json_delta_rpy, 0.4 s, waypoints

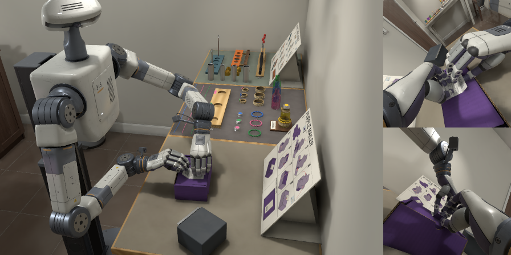R 405 -9 916, 88 3 -47, 47 2 88, 18, tips 15 29 124, 21 62 126, 5 62 125, -13 62 122, -27 64 109. L 450 -8 907, 1 -8 -100, -7 99 -8, 16, tips 16 -32 124, 21 -64 126, 4 -63 126, -12 -64 122, -27 -66 110. Base. Camera 675 -1061 1765, -19 83 -53, 98 20 -3

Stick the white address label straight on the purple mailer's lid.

{"right": {"position": {"x": -26.9, "y": -5.4, "z": 2.1}, "grip": 0.22, "thumb": {"thumb_x": -0.3, "thumb_y": -2.5, "thumb_z": 0.0}, "index": {"index_x": 0.0, "index_y": -1.0, "index_z": 0.0}, "middle": {"middle_x": 0.0, "middle_y": 0.1, "middle_z": 0.0}, "ring": {"ring_x": -0.1, "ring_y": 0.0, "ring_z": -0.1}, "little": {"little_x": 0.0, "little_y": 0.1, "little_z": 0.0}}, "left": {"position": {"x": -0.3, "y": 0.6, "z": -8.0}, "rotation": {"roll": -0.1, "pitch": 0.1, "yaw": 0.0}, "grip": 0.23, "thumb": {"thumb_x": -2.2, "thumb_y": 6.2, "thumb_z": 0.7}, "index": {"index_x": 0.0, "index_y": 0.1, "index_z": 0.0}, "middle": {"middle_x": -0.1, "middle_y": 0.4, "middle_z": -0.4}, "little": {"little_x": 0.0, "little_y": 0.2, "little_z": 0.0}}}
